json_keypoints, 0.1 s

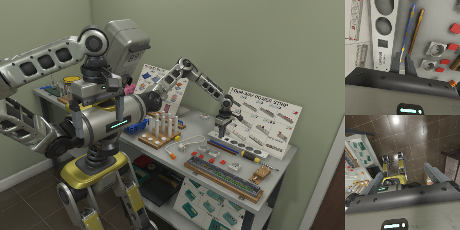R 282 -192 471, 0 0 -100, 0 -100 0, 110. L 235 613 67, 0 0 -100, 1 -100 0, 13. Base. Camera 775 -522 793, -55 70 -45, 77 64 5
{"right": {"points": [282.2, -192.2, 591.1, 282.3, -127.2, 471.1, 282.3, -257.2, 471.1]}, "left": {"points": [234.8, 613.5, 187.3, 235.2, 596.4, 67.3, 235.0, 629.8, 67.2]}, "base": [0.0, 0.0, 0.000]}

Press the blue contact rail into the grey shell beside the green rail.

{"left": {"points": [236.0, 612.8, 168.7, 236.3, 595.5, 48.8, 236.1, 629.0, 48.7]}, "base": [0.2, 0.0, 0.000]}
